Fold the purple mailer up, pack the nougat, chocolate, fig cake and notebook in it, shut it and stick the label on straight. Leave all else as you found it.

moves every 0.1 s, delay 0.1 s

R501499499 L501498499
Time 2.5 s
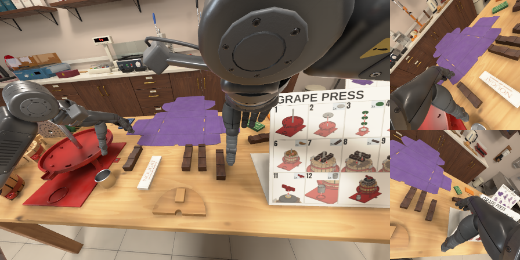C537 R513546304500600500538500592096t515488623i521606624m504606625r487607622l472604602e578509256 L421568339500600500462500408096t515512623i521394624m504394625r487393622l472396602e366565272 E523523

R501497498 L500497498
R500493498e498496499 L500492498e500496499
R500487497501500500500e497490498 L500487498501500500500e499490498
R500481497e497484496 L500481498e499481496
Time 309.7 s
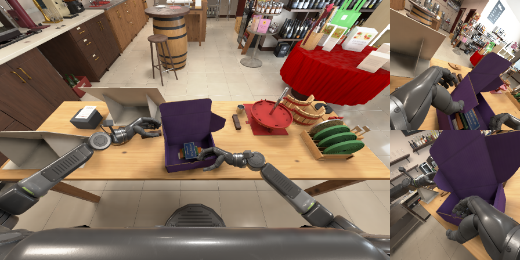C552 R505639314415536462458498591045t515517624i521577626m504577626r488577621l472579609e600617247 L449618346591540505505500400046t515485624i521423626m504423625r487423622l473421609e370592251 E500552

L475500494e494494485
L484500497
L493499499
hold
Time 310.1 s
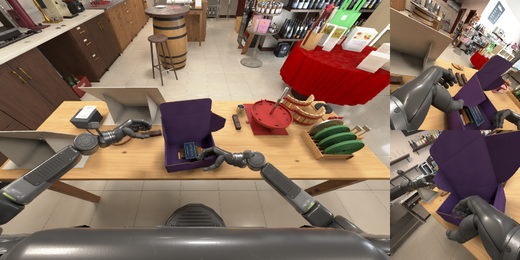C552 R505639314415536462458498591045t515517624i521577626m504577626r488577621l472579609e600617247 L441618344591540505505500400045t515483624i521423625m504423625r487423622l473421609e369591246 E500552

hold
hold
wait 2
L503501503
hold
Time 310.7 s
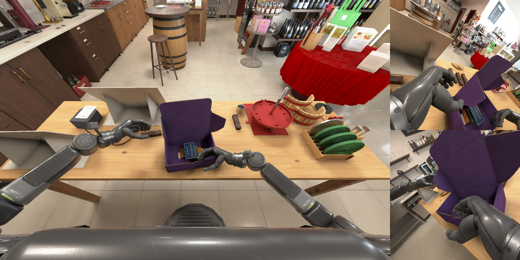C552 R505639314415536462458498591045t515517624i521577626m504577626r488577621l472579609e600617247 L441618344591540505505500400045t515483624i521423625m504423625r487423622l473421609e369591246 E500552

Rl499499500
hold
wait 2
Le505509497
Rl499500500 Le511519494
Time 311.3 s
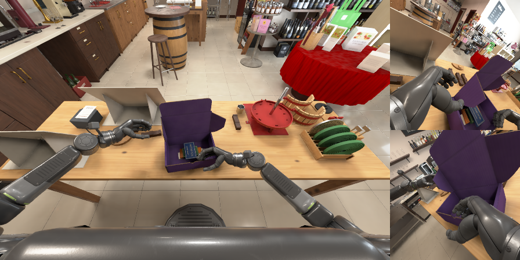C552 R505639314415536462458498591045t515517624i521577626m504577626r488577621l472578609e600617247 L441618344591540505505500400045t515483624i521423626m504423625r487423622l473421609e370592246 E500552

Le516526492
Le518527493
Le520528494
Le515520496
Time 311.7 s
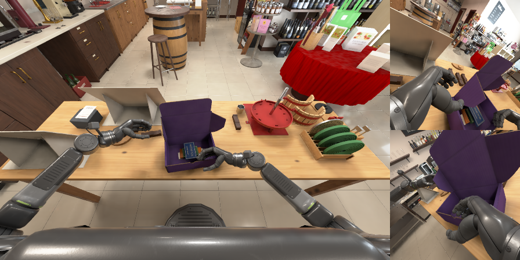C552 R505639314415536462458498591045t515517624i521577626m504577626r488577621l472579609e600617247 L441618344591540505505500400045t515483624i521423625m504423625r487423622l473421609e376602243 E500552

hold
Rl500501500
hold
hold
R502501500496501503500t500495500i500504500m500505500r500505500l501505500 L500501487
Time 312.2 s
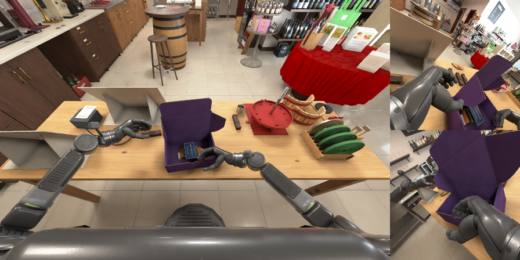C552 R505639314415536462458498591045t515517624i521577626m504577626r488577621l473579609e600617247 L441618344591540505505500400045t515483624i521423625m504423625r487423622l473421609e378605243 E500552

R503496500496501504500t500493500i500507500m500507500r500507500l502508499e502498498 L499503472
R505489499495500507500l502507499 L499506456
R508483498494498510500l501504499 L503507450500501500500
R514481497495497510500l498502500 L518509457500503499500
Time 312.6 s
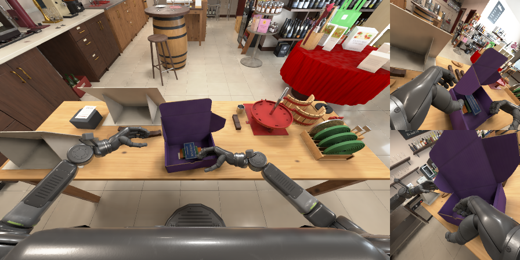C552 R506635313413528460458500591058t514510625i521584626m504583626r488584621l475587608e601616246 L441621329591541505505500400045t515483624i521423625m504423625r487423622l473421609e376601228 E500552

R521484496496496508500l499500501 L536511469500504498500
R532488496498496503500l498499501 L550512480499505497500
R540492496500496499500 L555513485499505497500
R543493495502496496500 L556513486500505497500
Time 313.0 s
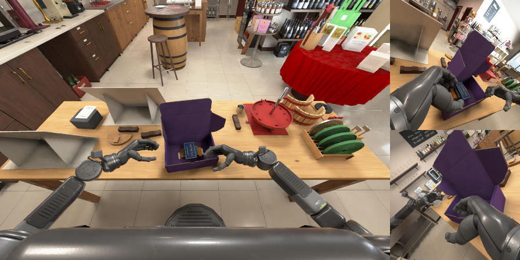C552 R517629311414522455453500589059t515510624i521584626m504584626r488584621l473587609e606613244 L458625319593537499499500400045t515483624i521423625m504423625r487423622l473421609e380605224 E500552

R540493496504496494500 L556514485500505497500
R535490499506496490500 L552514485500505497500
R530489502509495486500 L545514488500504497500
R527487504510495483500 L529516493
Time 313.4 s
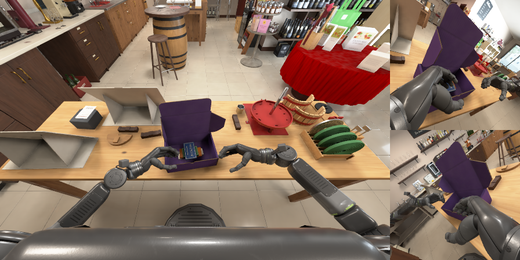C552 R530627310419534453449499586059t514510624i521584626m504584626r488584621l473587609e612606242 L476630313594534494493500400045t515483624i521423625m504423625r487423622l473421609e387613226 E500552

R525488506510496484500 L513518497
R521489518506500489500 L502520499
R517490532503505496500 L499519500
R513491546499510502500 L499513501
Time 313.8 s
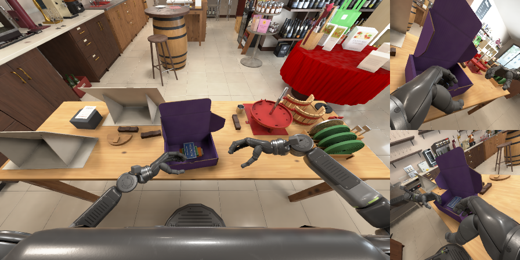C552 R540623315428553455447499585059t515510624i521584626m504584626r488584621l473587609e620596245 L482637311594533493492500400045t515483624i521423625m504423625r487423622l473421609e392617226 E500552

R510492554497513506500e489511524 L499507501
R508493558495514508500e486513527
R507493559496514508500e483512529 L499506501
R501494559497511506500e479511535 Ll498500500
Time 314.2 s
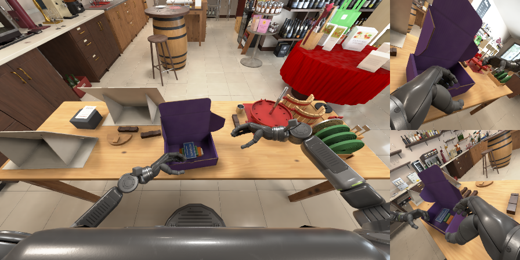C552 R545619339416544468464499593059t515510624i521584626m504584626r488584621l473587609e613601258 L482639312593536494492502400045t515483624i521423625m504423625r487423622l474421609e392617226 E500552

R494496559498507504500e475508542
R485499558e471505548 Ll497500500
R478500556
R471500548 L498504500497501496500
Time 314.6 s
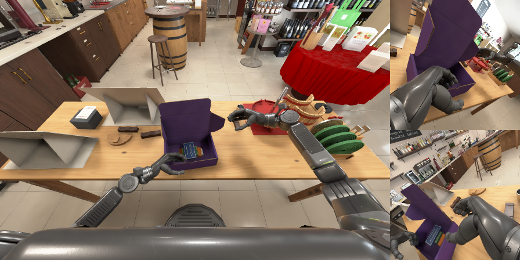C552 R540618362412539472470500595059t515510624i521584626m504584626r488584621l473587609e602603276 L482639312593536494493502400044t515483624i521423625m504423625r487423622l473421609e392617226 E500552

R466499538 L498504500
R466499523
R469500509
R478501493 Ll497500501
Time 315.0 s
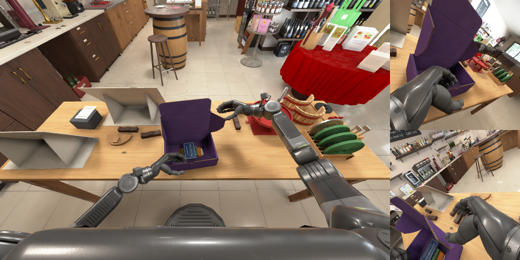C552 R528618372413540472470500595059t515510624i521584626m504584626r488584621l473587609e592603287 L482639311593536493492502400044t515483624i521423625m504423625r487423622l473421609e392617226 E500552

R486501483
R491501479
R488500479t501499500 Ll498500500
R483499483
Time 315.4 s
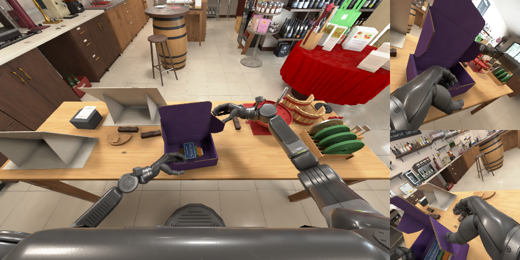C552 R523619365413540473470500595058t514510624i521584626m504584626r488584621l473587609e595606281 L482639311593536493492502400044t515483624i521423625m504423625r487423622l472421610e392617226 E500552

R479499487500500500500
R482499492t502499500 Ll498500499
R488500496t502499500
R493500499
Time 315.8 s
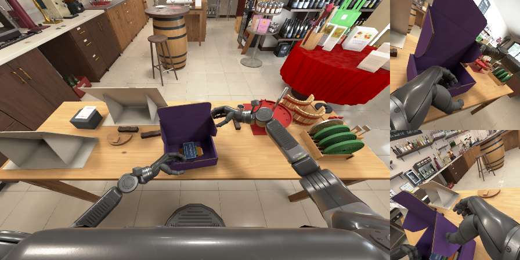C552 R518618361413540473470499595059t514510624i521584626m504584626r488584621l473587609e595607279 L482639312593536494492502400044t515483624i521423625m504423625r487423622l472421609e392617226 E500552

Rt502499500 Ll499500500
hold
Rt503498500
hold
Rt501505500i500495500m500495500r500495500l500495500
R496500500
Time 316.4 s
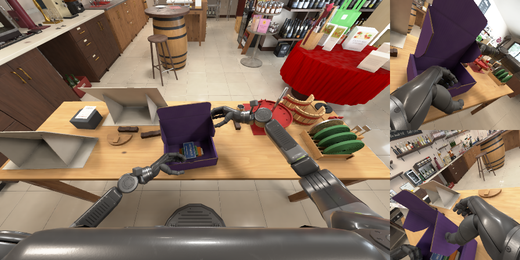C552 R517618361413540473470500595059t515510624i521584626m504583626r488584621l473587609e595607279 L482639311593536494492502400044t515483624i521423625m504423625r487423622l472421609e392617226 E500552

R494500498t500505500i500495500m500495500r500495500l500496500
R492501497t500504500i500495500m500495500r500495500l500496500e503499499
R492500497t501504501i500495500m500495500r500495500l500495500 Ll499501501
R491500498t501504501i500494500m500495500r500495500
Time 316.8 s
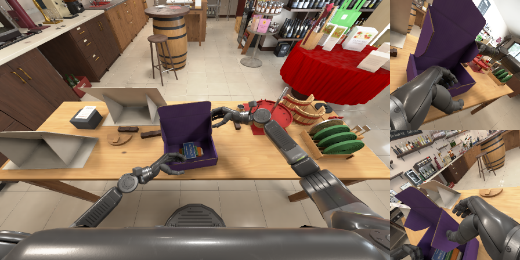C552 R515618359413540473470500595044t514516624i521576626m504575626r488576621l473579609e596607279 L482639311593536494492502400044t515483624i521423625m504423625r487423622l472421609e392617226 E500552

R490500498t501504500i500494500m500495500r500495500l500496500
R489500499t501505500i500494500m500494500r500495500l500495500
R489500499t501505500i500494500m500494500r500495500
R489500500t501499500i500494500m500494500r500496500l500495500
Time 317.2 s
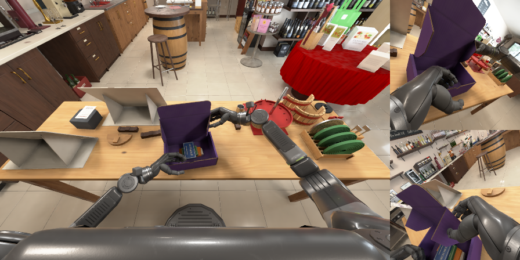C552 R512618358413540473470500595031t514522624i521568626m504568626r488570621l473573609e595607279 L481639312593536494492502400044t515483624i521423625m504423625r487423622l473422610e392617226 E500552

R489501500i500494500m500494500r500496500l500495500 Ll498499499
R490501501i500494500m500494500r500496500l500495500
R490501501t501501500i500498500m500499500r500495500l500495500
R490500502t502510499i500497499m500500499r500492500l500492500
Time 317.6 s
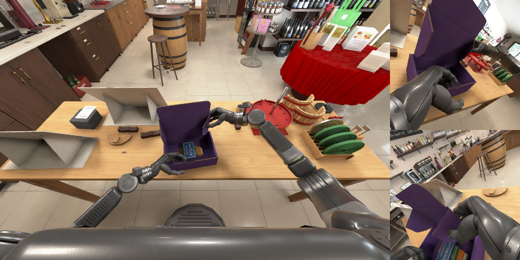C552 R508618358413540473470500595028t514519624i521562626m504563626r488565621l473567609e594608280 L481639311593536494492502400044t515483624i521423625m504423625r487423622l472421609e392617226 E500552

R490500503 Ll499500500
R491500504t501509499i500496499m500497499l500494500
R492501504t501507499i500495499r500498499
R493501504t501507499i500495499m500496500r500498499l500497500
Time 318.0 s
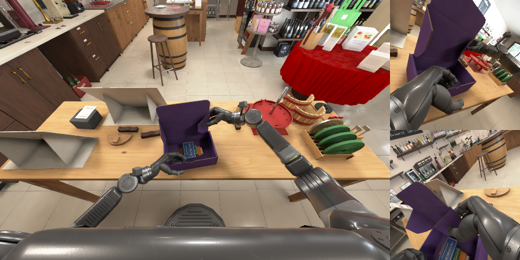C552 R506618359413540473470500595019t515527624i521560625m504562625r488560622l472560609e592608281 L481639311593536494492502400044t515483624i521423625m504423625r487423622l473421609e392617226 E500552

R494500504t501508499i500495499m500497500l500498500
R495500504t500508498i499494498m500497499l500498500 Ll499500501
R496500504t500509498i499493498m500496499l500497500
R496501503t500509498i500493498m500496499
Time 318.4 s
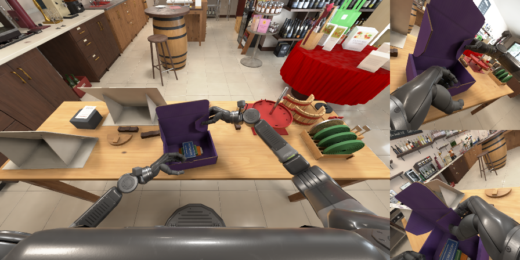C552 R504618360412540473470500595008t515533623i520555624m504557624r487558621l472556609e591608282 L481639311593536494493502400044t515483624i521423625m504423625r487423622l473420610e392617226 E500552

R497500503t501509498i500494499l500498500 Ll498501500
Rt501509498i500494499m500497500l500498500 L501504500
Rt501511497i499492498m500496499l500498500
Rt501513496i499491497m500495499l500497500
Rt501515495i499490496m500495498
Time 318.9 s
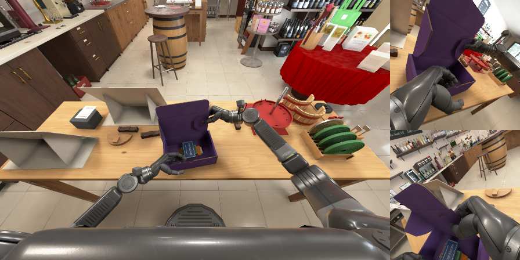C552 R504618361412540473470500596004t514535623i520553625m504554624r487558621l472552610e590608283 L481639311593536494492502400044t515483624i521423625m504423625r487423622l472421609e392617226 E500552

Ri500490496m500495498r500499500l501498500
Rt501516495m500494498l501498499 Ll499500500
hold
hold
hold
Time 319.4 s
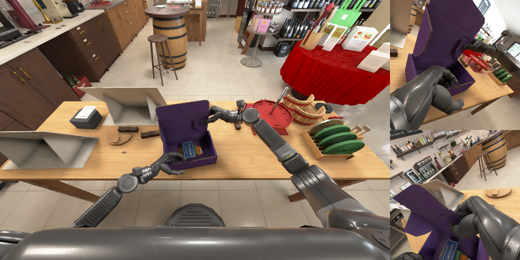C552 R504618361412540473470500595004t514534624i521552625m504553625r488557621l472552609e590608283 L481639312593536494492502400044t515483624i521423625m504423625r487423622l472421609e392617226 E500552

Rt501509498i499495499m500497499l500499500
Rt500500499i499500500m500500499l500500501
Rt500499500i500501500m500501500r500501500l500501500 Ll499500499
Rt500499500i501502500m500502500r500502500
Rt500499500i501502500m500502500r500503500l501500499
Rt501498500i500503500m500503500r500504500l500502500 Ll499500500
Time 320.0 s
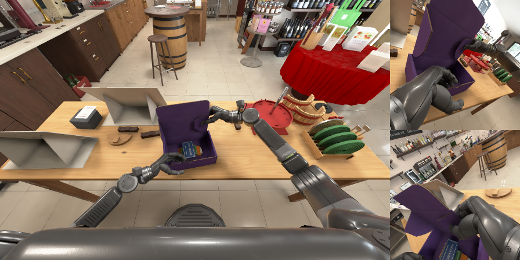C552 R504618361413540473470500595009t513531624i521555625m504555625r488558621l471553610e590608283 L481639311593536494492502400044t515483624i521423625m504423625r487423622l473422609e392617226 E500552

Rt501492500i500512500m500511500r500509500l500513500
R499500501t502486500i500519499m500516500r500514501l502522499
Rt502482499i499524498m500516500r500515501l502524499
Rt502484499i500513500m500511500r500509500l501514499 Ll499500501
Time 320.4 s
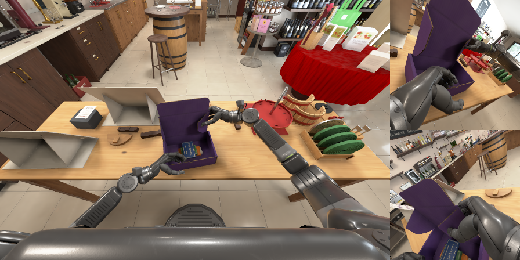C552 R504618361413540473470500595041t515517624i521574624m503571625r487573622l473574609e590608283 L482639312593536494492502400044t515483624i521423625m504423625r487423622l473421609e392617226 E500552

Rt502489499i500503501r500504500l500505500 Ll498500501
Rt501495500i500497501
Rt501499500
Rt500502501
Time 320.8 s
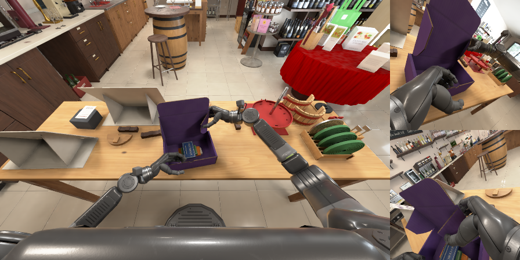C552 R504618361413540473470500595056t516506623i521577625m503577625r487577622l473579609e590608283 L482639312593536493492502400044t515483624i521423625m504423625r487423622l472421609e392617226 E500552

Rt500504501
Rt500505501
Rt500506500 Ll499500500
Rt499506500
Rt499505500
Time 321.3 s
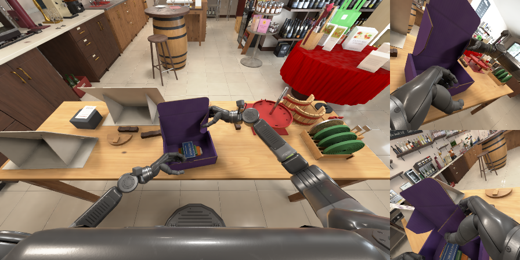C552 R504618361413540473470500595052t516510624i521577625m503577625r487577622l473579609e590608283 L482639312593536493492502400044t515483624i521423625m504423625r487423622l472421609e392617226 E500552

Rt499505500
hold
hold
R501500501
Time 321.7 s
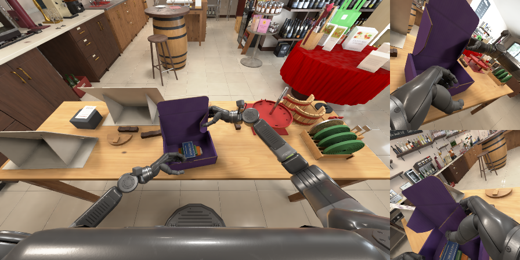C552 R504618361413540473470500595047t516514624i521577625m503577625r487577622l473579609e590608283 L482639312593536493492502400044t515483624i521423625m504423625r487423622l472421609e392617226 E500552

R504500501t499502500
R508500501
R512500502
R515501502
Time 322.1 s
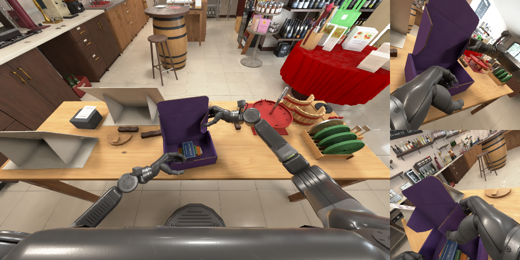C552 R506618361413540473470500595046t515516624i521577625m503577625r487577622l473579609e592608282 L482639312593536493492502400044t515483624i521423625m504423625r487423622l472421609e392617226 E500552

R517500502
R518500501t500499500
R517500501 Ll499499499
R520500502
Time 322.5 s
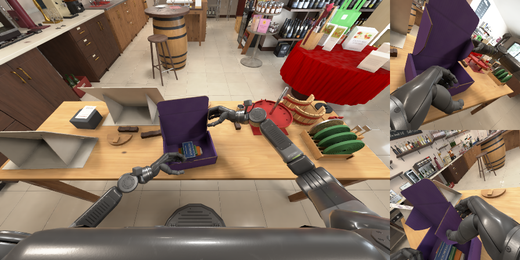C552 R512618361412540473470500595046t515516624i521577625m503577625r487577622l473579609e594607280 L482639312593536493492502400044t515483624i521423625m504423625r487423622l472421609e392617226 E500552

R524500502t501500500
R529500502t500502500
R533500503t500502500 Ll498500501
R529500504 Ll498501501
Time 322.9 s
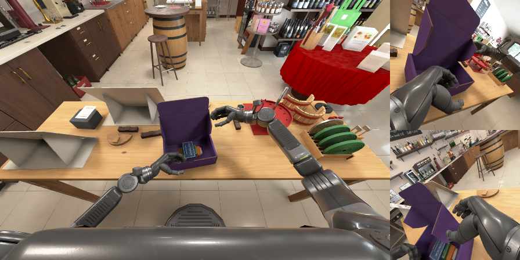C552 R522618361412540473470500596046t515516624i521577625m503577625r487577622l473579609e597606278 L482639312593536494492502400044t515483624i521423625m504423625r487423622l472420608e392617226 E500552

R520501503
R511500502 Ll499501500
hold
hold
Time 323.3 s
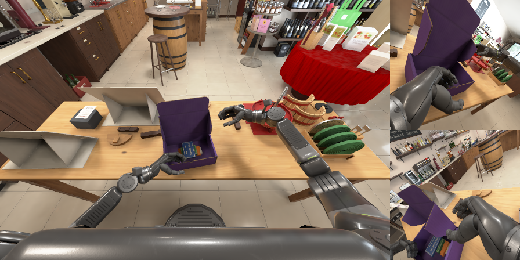C552 R531618362412540473470500596045t515517624i521577625m503577625r487577622l473579609e600605277 L481639312593536494492502400044t515483624i521423625m504423625r487423622l472421609e392617226 E500552

hold
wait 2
R498500502
hold
hold
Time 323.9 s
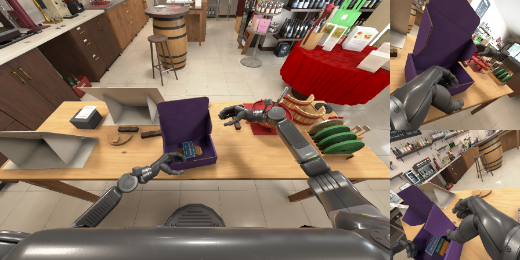C552 R531618362413540473470500595045t515517624i521577625m503577625r487577622l473579609e599605277 L481639312593536493492502400044t515483624i521423625m504423625r487423622l472421609e392617226 E500552

hold
R499493503502500497500t500503500i500498500m501498500r500497500l500497500
R500484505504501494500t500505500i500495500m501495500r500495500l500495500
R500471507508502490500r500495500l500495500e515481506
R500462508511503486500t500504500i500496500m500496500r500495500l500495500
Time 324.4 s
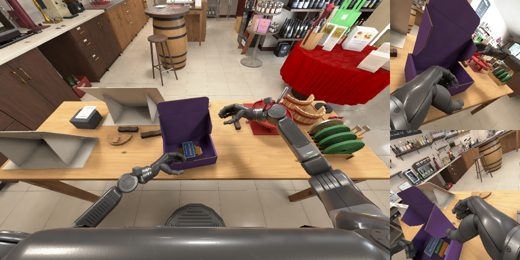C552 R531615363414544474470498596040t515519624i521575625m504575625r487574622l472576609e600604278 L481639312593536494492502400044t515483624i521423625m504423625r487423622l472421609e392617226 E500552

R500455509512503484500t500501500i500499500m500499500
R500454510512503483500t500505499i500498500m500499500
R497456509512503483500t500501500m500498500
R492461507512504483500t500504500i500498500m500499500
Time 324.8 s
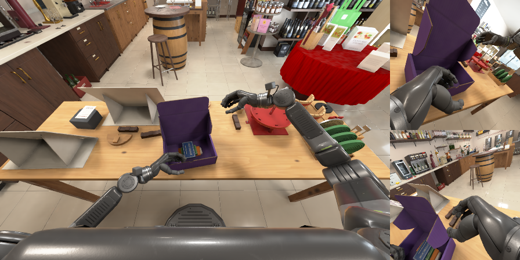C552 R532598367426567488473488596032t515524624i521571625m504571625r487570622l472572609e607590284 L481639312593536493492502400044t515483624i521423625m504423625r487423622l472421609e392617226 E500552

R481470502510504483500t501511498i500494499m500497499
R472478498509505483500t500502500i500499500m499500500
R464484494508506482500t500497501m500500501
R461487493508507482500m500500501
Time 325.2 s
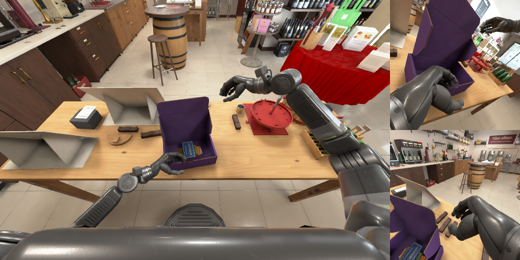C552 R524587367444583503475480595024t515530623i521567625m504569625r487570622l472572609e605583291 L481639312593536494492502400044t515483624i521423626m504423625r487423622l472421609e392617226 E500552

R459488493508508482500
R459488493508508482500
R460488493508507482500t500499500 Ll499500501
R461489493508507482500
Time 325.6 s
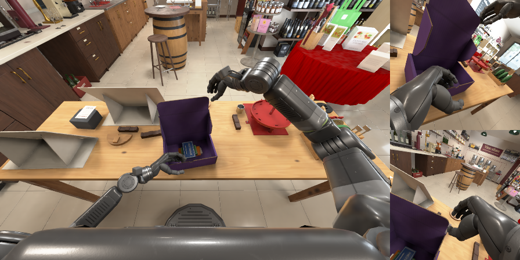C552 R510582365467593517480476595028t515525625i521569625m504569625r487570622l472572609e592579304 L482639312593536493492502400044t515483624i521423625m504423625r487423622l472421609e392617226 E500552

R463492493507507483500
R466497494506506485500 Ll499500500
R477509496503504489500 Ll499501500
R487522498500502493500
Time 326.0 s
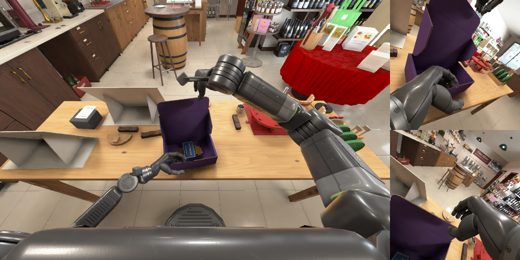C552 R498580362488596527482471594029t515525625i521569625m504569625r487570622l472572609e579574312 L482639312593536493492502400044t515483624i521423625m504423625r487423622l472421610e392617226 E500552

R496532500e498511497 Ll499500499
R499535501498500499500
R501533501498500500500
R500527501498500500500
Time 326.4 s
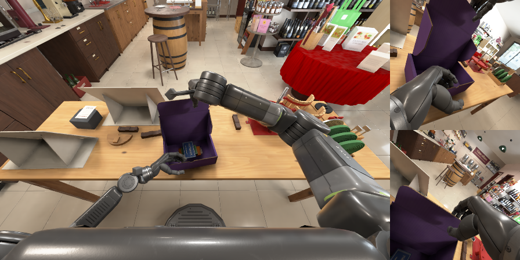C552 R495591362495596527482473595029t515525625i521569625m504569625r487570622l472572609e575577312 L482639312593536493492502400044t515483624i521423625m504423625r487423622l472421609e392617226 E500552

R500517501498500500500
R500507501
hold
hold
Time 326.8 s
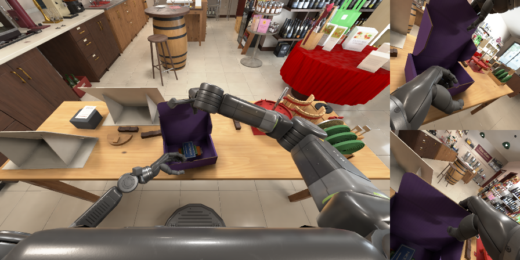C552 R494599362495597525482475595029t515525625i521569625m504569625r487570622l472572609e576581311 L482639312593536493492502400044t515483624i521423625m504423625r487423622l472421609e392617226 E500552

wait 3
R502500501
hold
R501500501 Ll498500501
hold
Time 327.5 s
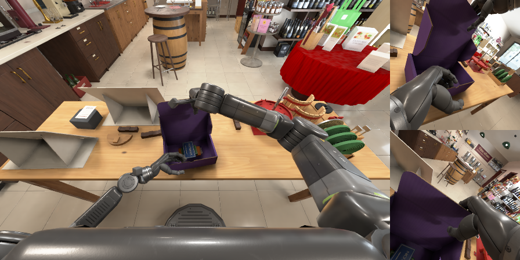C552 R495599362495597525482475595029t515525625i521569625m504569625r487570622l472572609e576581310 L482639312593536493492502400044t515483624i521423625m504423625r487423622l472420610e392617226 E500552

hold
Rt500506500i500496500m500495500r500495500l500495500
hold
Rt500506500i500496500m500495500r500495500l500495500
Rt500505500i500496500m500495500r500495500l500495500
Rt500505500i500496500m500495500r500495500l500495500
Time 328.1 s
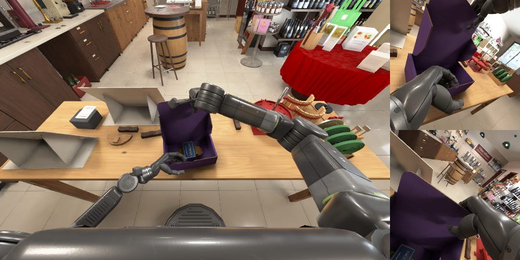C552 R495599362495597525482475595018t515531625i521564625m504563626r487564622l472566609e576581310 L482639312593536493492502400044t515483624i521423625m504423625r487423622l472421610e392617226 E500552

Rt500505500i500496500m500494500r500495500l500495500 Ll499500499
Rt500505500i500496500m500494500r500495500l500495500
Rt500505500i500496500m500494500r500495500l500495500 Ll499500499
Rt500505500i500495500m500494500r500495500l501495500
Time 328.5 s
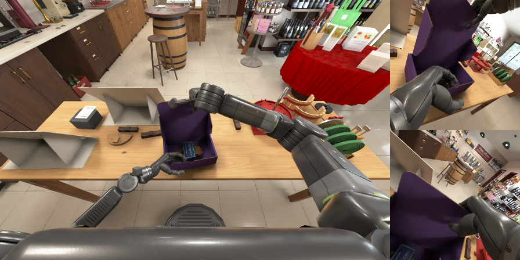C552 R495599362495597525482475595007t515536625i521560625m504557626r487558622l472560609e576581310 L482639312593536493492502400044t515483624i521423625m504423625r487423622l472421609e392617226 E500552

Ri500495500r500495500l501494500
Rt500501499i500495500m500499499r500496500l501500500 Ll499501501
Ri500495500r500500499
Rt501512496i500497498m500496498r500498499l500498499
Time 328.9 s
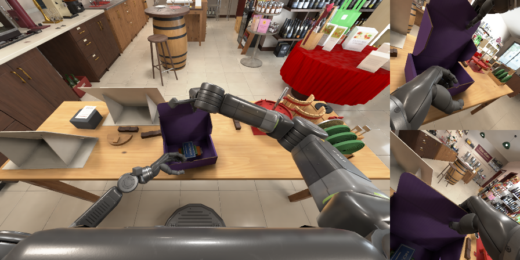C552 R495598362495597525482475595001t515537625i521553626m504553626r487553622l472557610e576581311 L482639312593536493492502400044t515483624i521423625m504423625r487423622l472421609e392617226 E500552

Rt501520494i500494497m500494498l500499499
Rt502526490i499492495m500493497r501497499l500499500
Ri499491496m501493497r501496498l501499500 Ll498500500
Rt502523491
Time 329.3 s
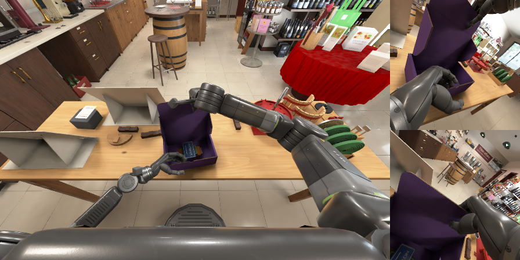C552 R495599361495597524482475595000t515540625i520553625m504553626r487554622l472557610e576581310 L482639312593536493492502400044t515483624i521423625m504423625r487423622l472422610e392617226 E500552

Rm501492496l501497499
Ll499499500
hold
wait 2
R501500500502500500500
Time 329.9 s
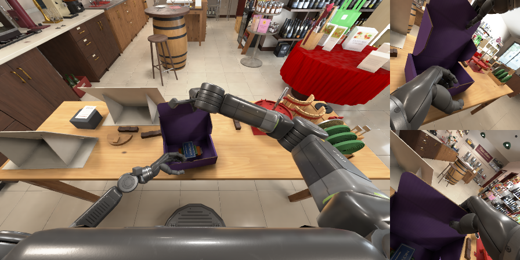C552 R495599362495597524482475595000t515540625i520553625m504553626r487554622l473556609e576581310 L482639312593536493492502400044t515483624i521423625m504423625r487423622l472421609e392617226 E500552

R501500498504500501500
R502502495509501502500
R502503492514501503500 Ll499501499
R502504492517501503500
